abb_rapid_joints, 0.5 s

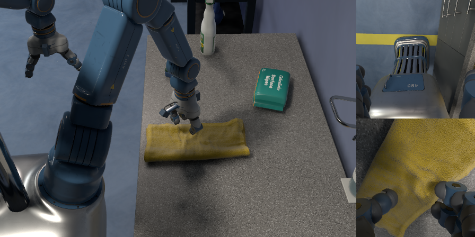R joints 3 22 -48 127 2 21 -78, 272 -438 93, 0 -5 -100, 86 50 -2, 42, tips 0 -33 116, 15 32 117, -15 31 117. L joints -49 32 -13 104 -11 58 134, 373 -64 260, 0 0 -100, 0 -100 0, 115, tips 0 72 116, 15 -71 117, -15 -71 117. Torso joints 288. Camera -643 -330 1036, 70 -6 -71, -10 -100 -1
T_ROB_R: MoveAbsJ [3.2,22.2,-47.7,127.3,2.2,20.5,-78.4], vmax, fine, tool0;
T_ROB_R: g_MoveTo 41.9;
T_ROB_R: Set_thumb [0.0,-33.1,116.1];
T_ROB_R: Set_index [15.2,31.7,117.3];
T_ROB_R: Set_middle [-15.5,31.1,117.1];
T_ROB_L: MoveAbsJ [-49.5,31.5,-13.1,104.2,-10.6,57.8,134.2], vmax, fine, tool0;
T_ROB_L: g_MoveTo 114.6;
T_ROB_L: Set_thumb [0.0,72.0,115.6];
T_ROB_L: Set_index [15.2,-70.6,117.3];
T_ROB_L: Set_middle [-15.2,-70.6,117.3];
Set_torso [288.0];

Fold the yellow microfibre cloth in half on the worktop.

T_ROB_R: MoveAbsJ [-10.8,23.7,-51.6,137.5,-14.5,11.6,-92.7], vmax, fine, tool0;
T_ROB_R: g_MoveTo 42.0;
T_ROB_R: Set_thumb [0.0,-33.2,116.1];
T_ROB_R: Set_index [15.2,31.8,117.3];
T_ROB_R: Set_middle [-15.5,31.2,117.1];
